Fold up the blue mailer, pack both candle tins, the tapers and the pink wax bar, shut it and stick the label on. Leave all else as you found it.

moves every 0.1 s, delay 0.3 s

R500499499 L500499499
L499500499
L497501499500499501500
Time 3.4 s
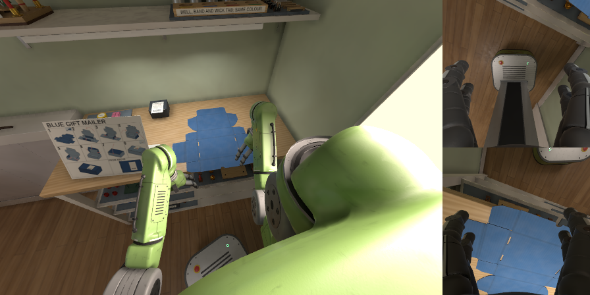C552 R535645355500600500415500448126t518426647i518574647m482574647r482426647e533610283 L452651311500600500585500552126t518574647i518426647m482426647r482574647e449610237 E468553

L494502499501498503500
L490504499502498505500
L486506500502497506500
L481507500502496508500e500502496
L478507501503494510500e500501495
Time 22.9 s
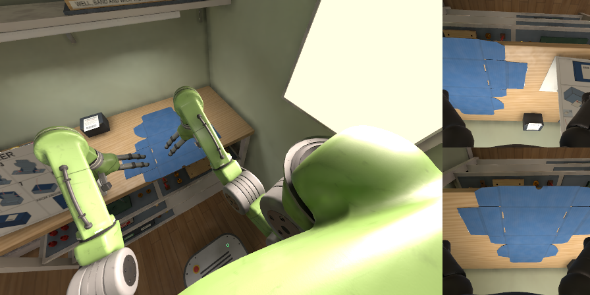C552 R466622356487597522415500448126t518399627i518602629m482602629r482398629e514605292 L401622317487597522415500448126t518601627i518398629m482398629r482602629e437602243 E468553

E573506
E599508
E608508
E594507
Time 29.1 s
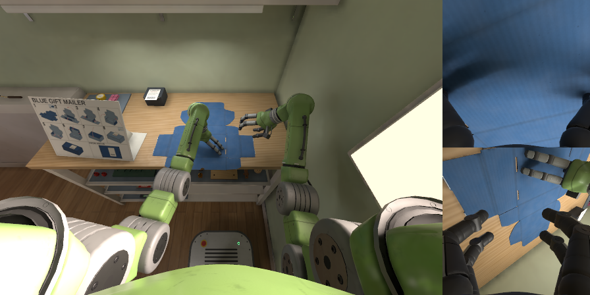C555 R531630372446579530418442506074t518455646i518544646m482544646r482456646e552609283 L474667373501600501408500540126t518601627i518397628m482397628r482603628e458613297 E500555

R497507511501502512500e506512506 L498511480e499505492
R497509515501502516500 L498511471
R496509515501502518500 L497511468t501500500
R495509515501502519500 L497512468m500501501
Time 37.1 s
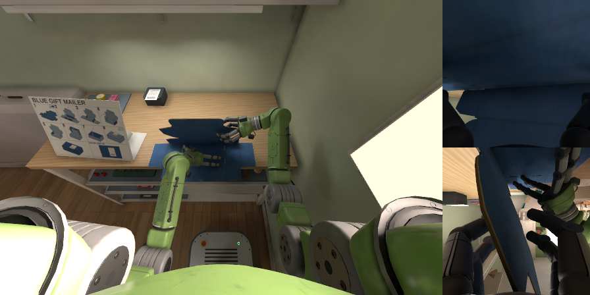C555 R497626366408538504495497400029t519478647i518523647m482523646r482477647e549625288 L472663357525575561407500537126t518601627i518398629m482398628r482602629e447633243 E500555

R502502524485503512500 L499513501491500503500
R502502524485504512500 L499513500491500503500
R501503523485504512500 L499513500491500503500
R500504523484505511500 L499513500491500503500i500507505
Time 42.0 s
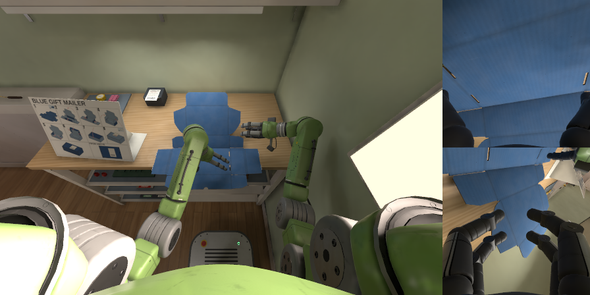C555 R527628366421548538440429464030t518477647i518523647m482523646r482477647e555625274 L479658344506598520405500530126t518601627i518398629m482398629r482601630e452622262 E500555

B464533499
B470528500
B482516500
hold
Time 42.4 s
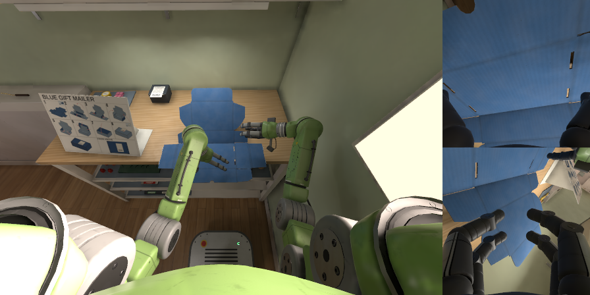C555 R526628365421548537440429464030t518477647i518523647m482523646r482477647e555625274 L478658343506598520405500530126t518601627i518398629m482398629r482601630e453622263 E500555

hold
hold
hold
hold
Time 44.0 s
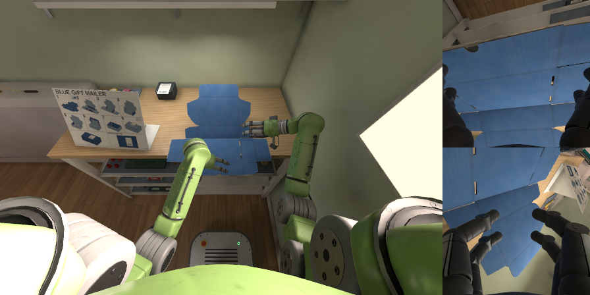C555 R531630369426557536433432469049t518467647i518532647m482532647r482468647e556623277 L482657339507592538403498523126t518592635i518408635m482408635r482591636e449626252 E500555

R513506507495502491500t500483500i500519500m500519500r500481500 L508499483518494497500t500490506i500512507m500514507r500489506
R513505506495502491500t500482500i500518500m500518500r500482500 L508499483518494497500t500491503i500512504m500512504r500488503
R513505506495502491500t500489499r500487499 L509499483517493497500i500512503m500510502r500490502
R512505506495501490500t500494499 L509499483517493498500t500494501i500511501m500511501r500488501
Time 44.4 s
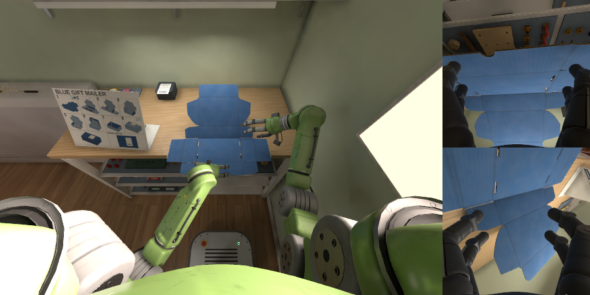C555 R537633372434568533425439475094t518445647i518555647m482555647r482446647e557620282 L485656333505580560401497512126t518579644i518419643m482421643r482578644e440629237 E500555

R509505506495502490500t500498500 L508500484516494498500t500496500i500512500m500512500r500488500
R499506503494502488500 L505501487511497499500t500495500i500512500m500512500r500489500
R488507500492503486500 L502503490505499499500t500492500i500511500m500511500r500489500
R481507497491503484500 L500504491t500490500i500512500m500512500r500489500
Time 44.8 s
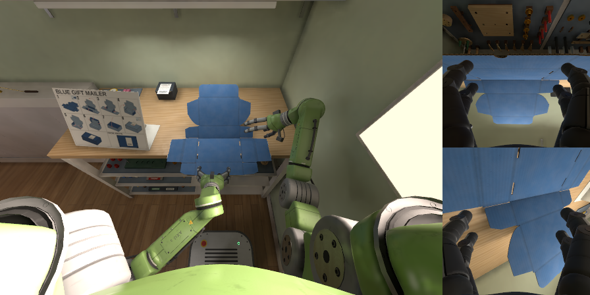C555 R543636375444578528417448481123t518431646i518570647m482570647r482430647e558616288 L489656327501563577400499502119t518569647i518434647m482435647r482564647e429629232 E500555

R479508496491503483500 L499505491t500490500i500512500m500512500r500489500
R478507496491503483500 L499505491t500491500i500511500m500512500r500489500
R479508497491503484500 L499505492t500491500i500505500m500505500r500496500
R479508497490503484500 L500505492t500491500i500505500m500505500r500495500
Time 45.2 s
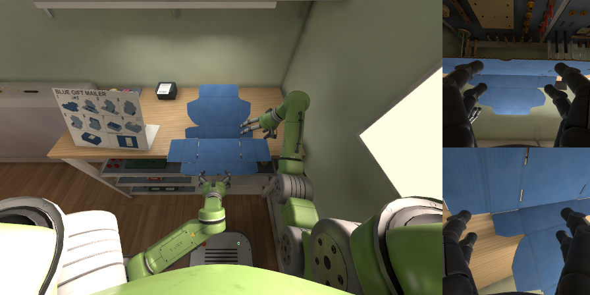C555 R539640374462590520407464490124t518430647i518570647m482570647r482430646e553613291 L490657323500557582400500500095t518559647i518449647m482449647r482551647e424629233 E500555

R479509497490502484500 L500505492t500491500i500504500m500503500r500496500
R479511497492502485500 L500506492t500491500
R478516497493502487500 L500509493t500496500i500511499m500511499r500490499
R476527497496502492500 L500516495t500501500i500501500m500501500r500499500
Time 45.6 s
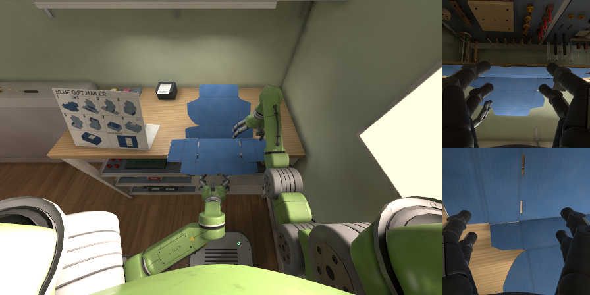C555 R531643373485599508401485498124t518430647i518570647m482570647r482430646e545609295 L490659320500558582400500500075t518548647i518457647m482458647r482543647e422629234 E500555

R476537498 L501521498t500498500
R483535498500500500500 L501522499
R492526499 L500520500
R497518500 L501518500
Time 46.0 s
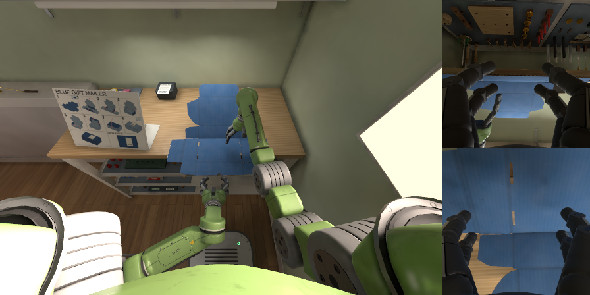C555 R522652372500600500400500501124t518430647i518570647m482570647r482430646e537607299 L490664318500558582400500500064t518543647i518463646m482464646r482537647e420629234 E500555

R500515499 L501516500
R500508499 L500509499
L500504500500500500500
Rt500501500 L500500501
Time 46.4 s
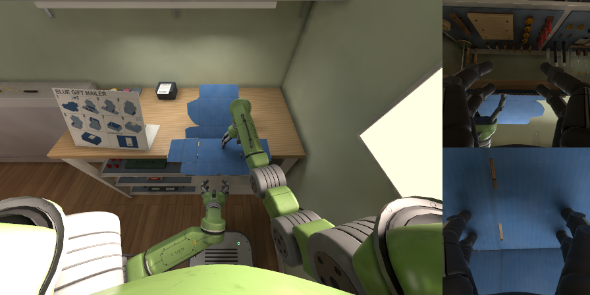C555 R518663373500600500400500500125t518429647i518570647m482570647r482430646e535613299 L490672318500558582400500500064t518540647i518460647m482460647r482540647e420630234 E500555

Ri500500499
R501507498
Rt500502500m500500499
Rr500501501
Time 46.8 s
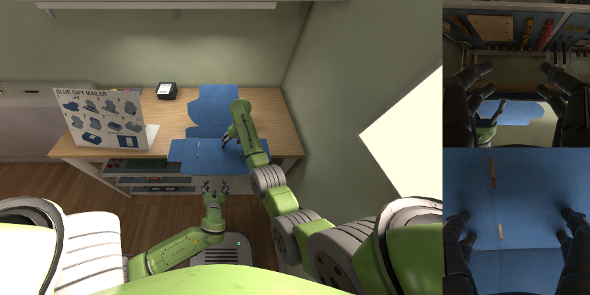C555 R518663374500600500400500500125t518429646i518570647m482570647r482429646e535613300 L490674319500557582400500500064t518540647i518460647m482460647r482540647e421631235 E500555

R501507498 L501500501
Rt500503501i500500501
Rm500500501
Rr500502501
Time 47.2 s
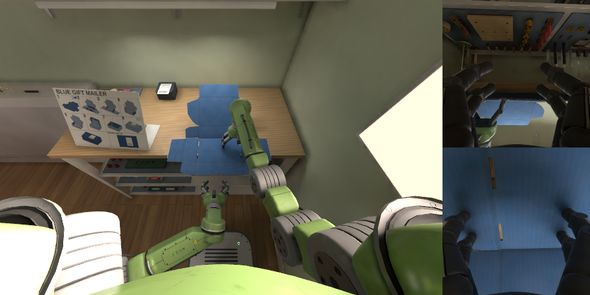C555 R518663373500600501400500500125t518429646i518570646m482570646r482429646e535613299 L490674319500557582400500500064t518540647i518460647m482460647r482540647e421631235 E500555

Rt500502501
L500500507
L500500520
L501494526
Rt500502501 L501484520
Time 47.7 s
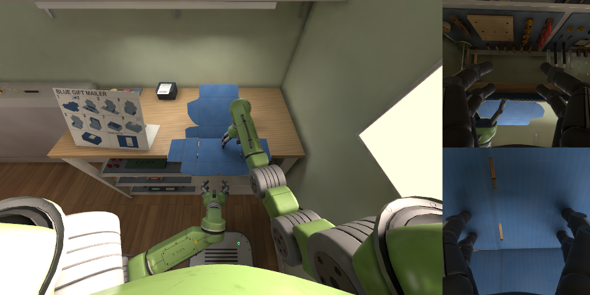C555 R518663373500600501400500500124t518430646i518570646m482570647r482430647e535613299 L490674319500557582400500500064t518540647i518460647m482460647r482540647e421631235 E500555

L501475513499500500500
Rr500501500 L500468511497499500500
Ri500499501 L501465514496500500500
L502466519495500500500m500499500
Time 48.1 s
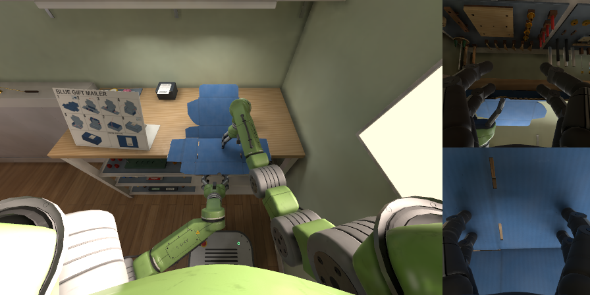C555 R518663374500600501400500501125t518430647i518571646m482570647r482430647e535613299 L490670327500558582400500500064t518540647i518460647m482461647r482540647e426632234 E500555

L502472525494500500500
L501477531494499500500
Ri500498500r500501500 L501485534495499499500m500498500
Rt500501501 L501492536496499499500
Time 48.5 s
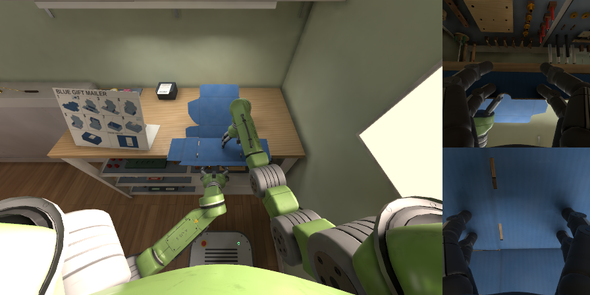C555 R518662374500600500400500501125t519430647i518571647m482570647r482430647e535613299 L490658333500563578400499500064t518540647i518460647m482461647r482541647e432631234 E500555

Rm500499500 L500499532496500500500m500497500
Ri500497501 L500504527496500500500
Rt500501500 L500504510499499500500
L501497486502499499500m500498501
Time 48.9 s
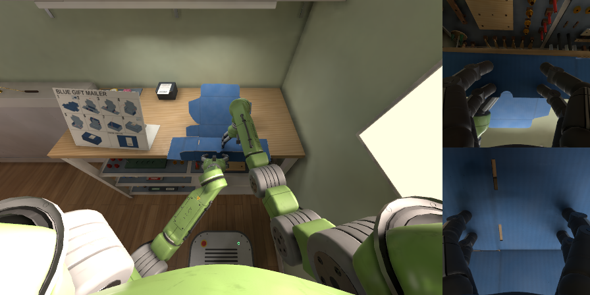C555 R518663374500600501400500501125t518430647i518571646m482570647r482430646e535613299 L491654346500568573400500500064t518540647i518460647m482461646r482540647e443631242 E500555

Ri500497501 L501494467505499500500
L501499459505500500500
L501497462505500500500
Ri500496501 L501486469
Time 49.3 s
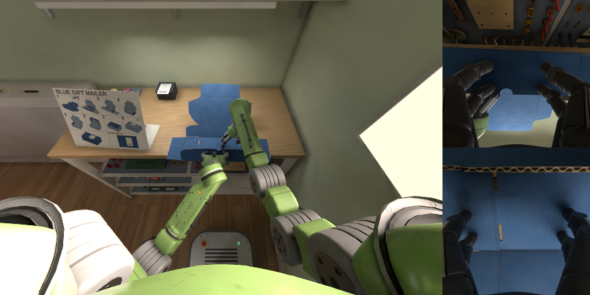C555 R518663373500600500400500501125t519430647i518571646m482570646r482430647e534613299 L490653346500569573400500500064t518540647i518460647m482460646r482540647e445632244 E500555

L501481479502499500500m500501500
L501488490m500502500
Rm500499501
hold
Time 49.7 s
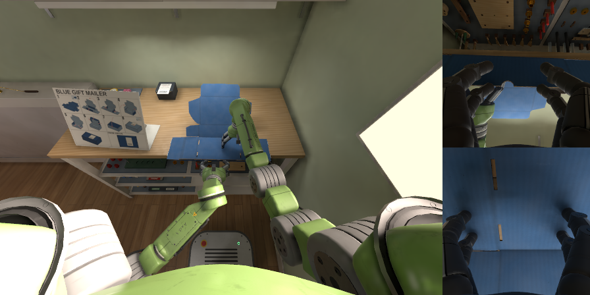C555 R518663374500600500400500501125t518430647i518571646m482570646r482430646e535613299 L491649333500564577400500500064t518540647i518460647m482458647r482540647e435630236 E500555

Ri500496502r500500501
hold
L501500499
hold
Rm500499500 L501501499
hold
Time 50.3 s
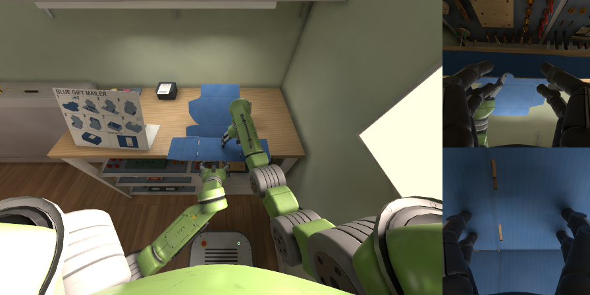C555 R518663374500600501400500501124t518430647i518570647m482570647r482430647e535613299 L491648331500564577400500500064t518540647i518460647m482460647r482540647e434629236 E500555

hold
Rr500501500
L499497502498500501500
L493485511487500501500
Rr500501500 L486471522476501502500
Ri500496501 L481463528470503503500
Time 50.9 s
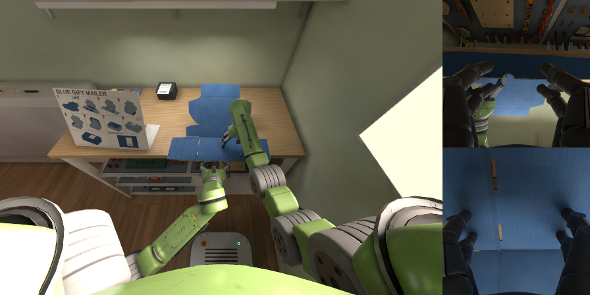C555 R518663374500600501400500501124t518430647i518570647m482570647r482430647e535613299 L491648331500564577400500500064t518540647i518460647m482460647r482540647e434629236 E500555

L478463528471505504500
L473473524477512506500
Ri500496501 L467485519484521508500
Rm500499500 L464494515488527509500
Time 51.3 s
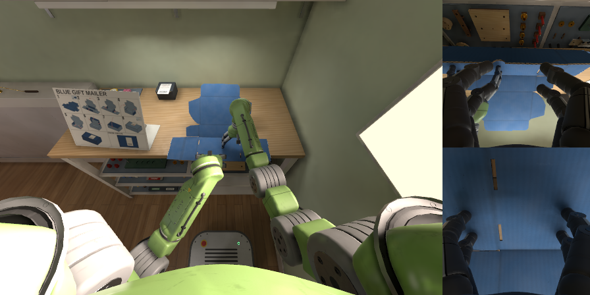C555 R518663374500600501400500501124t518430647i518570647m482570647r482430647e535613299 L486640338499582557400497501064t518540647i518460647m482460647r482540647e447624247 E500555

L464497514490528509500
L464498515491529509500
L464498515492529509500
L464498515492529509500
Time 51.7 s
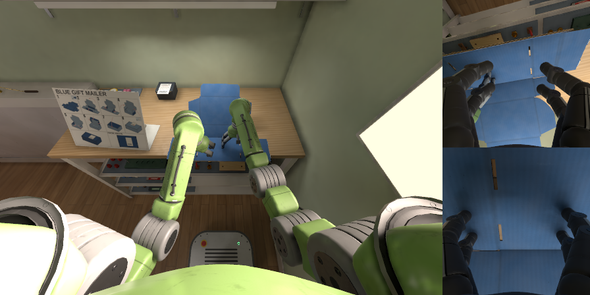C555 R518663373500600500400500501124t518430647i518570646m482570647r482430647e535613299 L473632346500594534405490528064t518540647i518460647m482460647r482540647e453614263 E500555

L465499514492529508500
L468505510494528503500
L471512504496527498500e487500510
L476520498498527491500e484504501
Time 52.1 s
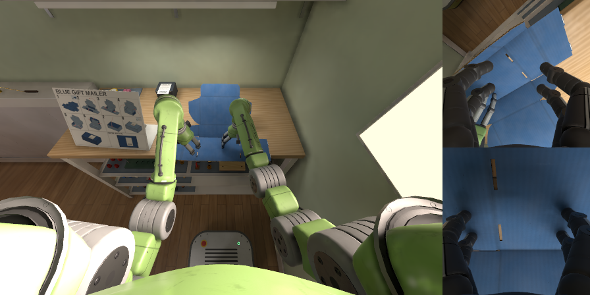C555 R518663373500600500400500501125t518430647i518570646m482570646r482430647e535613299 L458632352500598521426486565064t518540647i518460647m482460647r482540647e450609272 E500555

Re501507499 L479524495500527486500e483504496
L481528493500526483500e482504498
L481528493500525483500e482501504
Ri500496502e501502498 L483529494500524484500e483499507
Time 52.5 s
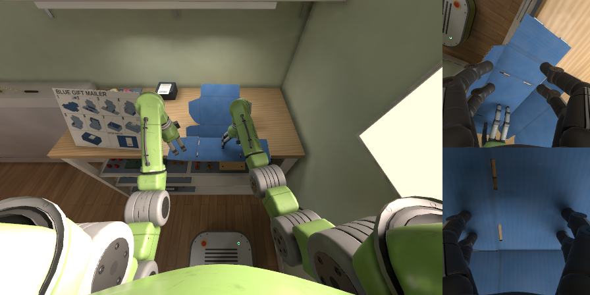C555 R518663373500600500400500501125t518430647i518570646m482570646r482430646e535613299 L446637354509599513457493590064t518540647i518460647m482460647r482540647e445608277 E500555

Rt500502501m500500501 L488531495500521485500
L502531496500513489500
L516528498501506493500
L530518500501502494500
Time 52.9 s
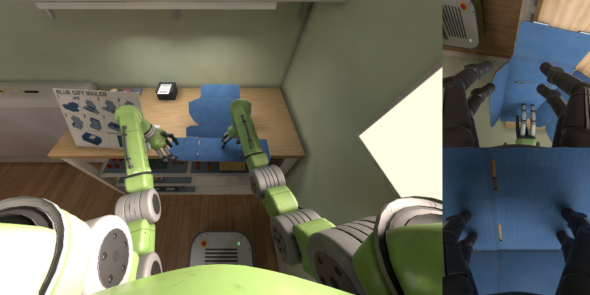C555 R518663373500600500400500501125t518430647i518570646m482570646r482430646e535614299 L439649351536593504491500600064t518540647i518460647m482460647r482540647e438609278 E500555

Ri500496501 L535507504500500492500
L525498514500499491500
L513495525500499491500
Rm500499500 L506492532500500491500
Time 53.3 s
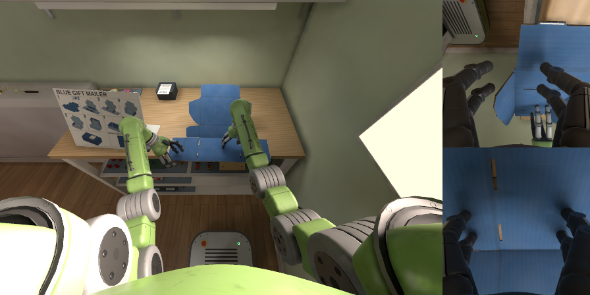C555 R518663373500600500400500501124t518430647i518570647m482570647r482430647e535614299 L444660350549587498504500600064t518540647i518460647m482460647r482540647e438614279 E500555

L508492533500500490500
L516491527500499491500
Rt500502500m500499500 L524490520501499494500m500505499
L531490510
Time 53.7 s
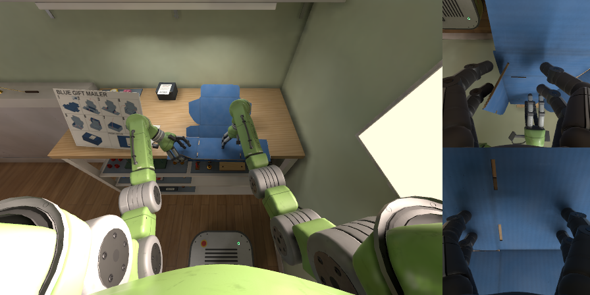C555 R518663373500600501400500501124t518430647i518570647m482570647r482430647e535614299 L451658359559580498503500600064t518540647i518460647m482457647r482540647e436613287 E500555

L533490502m500505499
L533494493
L530498489m500502500
L525502485500500499500
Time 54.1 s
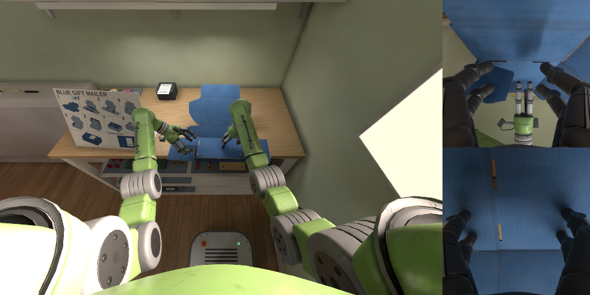C555 R518663373500600500400500501124t519430646i518570647m482570647r482430646e535614299 L460654368567575498503500600064t518540647i518460647m482459646r482540647e437610294 E500555

Rr500500501 L521504484
L518507483m500499501
Rt500503501 L512507485
L496499498m500498501
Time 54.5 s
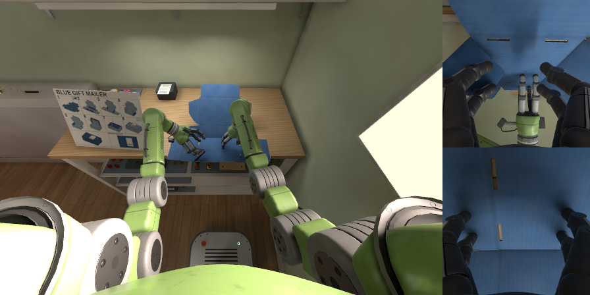C555 R518663373500600501400500501125t519430646i518570647m482570647r482430646e535614299 L472653364566575498503500600064t518540647i518460647m482463646r482540647e441612289 E500555

Rt500502501 L479491512m500498500
Rr500500499 L467491516
L463495511
L459498506500500501500
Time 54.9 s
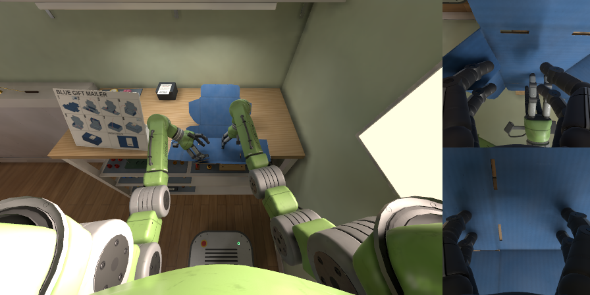C555 R518663373500600501400500501124t518431646i518570647m482570647r482430647e535614299 L475655359567574498503499600063t518540647i518461647m482461647r482540647e443615284 E500555

L458499505500500504500
Rt500501501m500500499 L463502512500500510500
L469505520500500515500
L474507525500500519500
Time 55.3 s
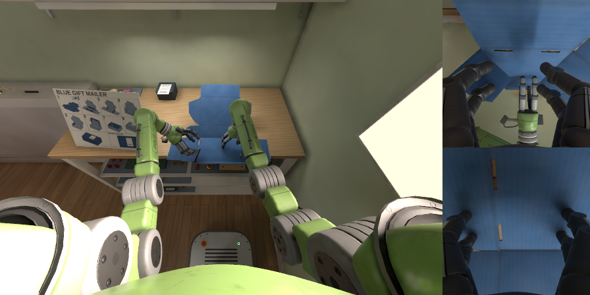C555 R518663373500600500400500501124t519430647i518570647m482570647r482430646e535614299 L461652364567574498503500600064t518540647i518460647m482460647r482540647e437610291 E500555

Rm500500501 L476508527501500520500
L479508529501500519500
L482508531501499517500
Rt500501500 L492507537501499511500
